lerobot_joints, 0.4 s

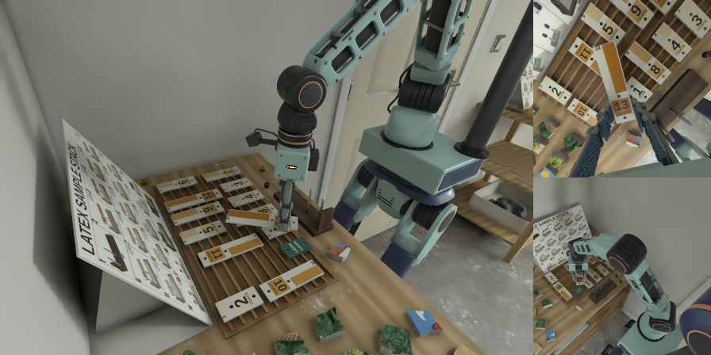R joints -28 32 -27 106 20 46 28, 505 60 102, 1 0 -100, -60 -80 -1, 41. Torso joints 397. Base. Camera 832 460 533, -47 -69 -55, -85 52 7
{"j1.pos": -28.4, "j2.pos": 32.3, "j3.pos": -27.0, "j4.pos": 106.1, "j5.pos": 19.9, "j6.pos": 45.8, "j7.pos": 28.2, "grip.pos": 30, "t1.pos": 397.4, "forward.pos": 0.0, "left.pos": 0.0, "turn_left.pos": 0.0}

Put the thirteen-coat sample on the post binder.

{"j1.pos": -33.2, "j2.pos": 26.0, "j3.pos": -33.1, "j4.pos": 114.2, "j5.pos": 20.0, "j6.pos": 45.0, "j7.pos": 43.0, "grip.pos": 23, "t1.pos": 397.4, "forward.pos": 0.0, "left.pos": 0.2, "turn_left.pos": 0.0}
